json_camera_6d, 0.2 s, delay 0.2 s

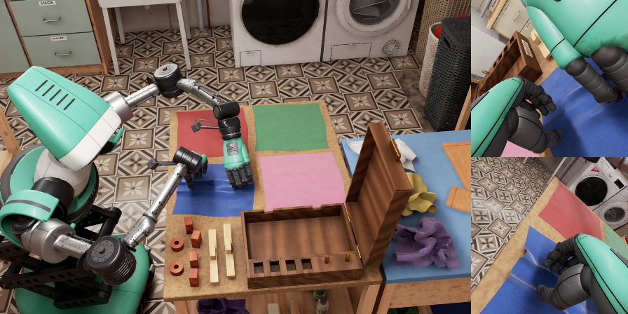R -138 73 1556, 5 71 70, -4 -70 71, 28, tips 15 25 124, 21 69 125, 4 68 125, -12 69 122, -28 70 109. L 5 70 1553, 22 70 69, -4 -70 72, 28, tips 15 -25 124, 21 -67 125, 4 -68 125, -12 -68 122, -27 -70 109. Base. Camera 1171, -4 -72 -70
{"right": {"position": [-0.138, 0.073, 1.556], "rotation": [-0.998, 0.068, 0.006, -0.044, -0.700, 0.713], "gripper": 0.028, "thumb": [0.015, 0.025, 0.124], "index": [0.021, 0.069, 0.125], "middle": [0.004, 0.068, 0.125], "ring": [-0.012, 0.069, 0.122], "little": [-0.028, 0.070, 0.109]}, "left": {"position": [0.005, 0.070, 1.553], "rotation": [-0.975, 0.182, 0.124, -0.039, -0.695, 0.718], "gripper": 0.028, "thumb": [0.015, -0.025, 0.124], "index": [0.021, -0.067, 0.125], "middle": [0.004, -0.068, 0.125], "ring": [-0.012, -0.068, 0.122], "little": [-0.027, -0.070, 0.109]}, "base": [0.000, 0.000, 0.000]}

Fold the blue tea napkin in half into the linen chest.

{"right": {"position": [-0.138, 0.074, 1.556], "rotation": [-0.998, 0.068, 0.006, -0.044, -0.700, 0.713], "gripper": 0.022, "thumb": [0.015, 0.030, 0.124], "index": [0.021, 0.065, 0.125], "middle": [0.004, 0.067, 0.125], "ring": [-0.012, 0.067, 0.122], "little": [-0.028, 0.070, 0.109]}, "left": {"position": [0.005, 0.070, 1.553], "rotation": [-0.975, 0.182, 0.124, -0.039, -0.695, 0.718], "gripper": 0.023, "thumb": [0.015, -0.026, 0.125], "index": [0.021, -0.068, 0.125], "middle": [0.004, -0.067, 0.126], "ring": [-0.012, -0.068, 0.122], "little": [-0.027, -0.069, 0.109]}, "base": [0.000, 0.000, 0.000]}
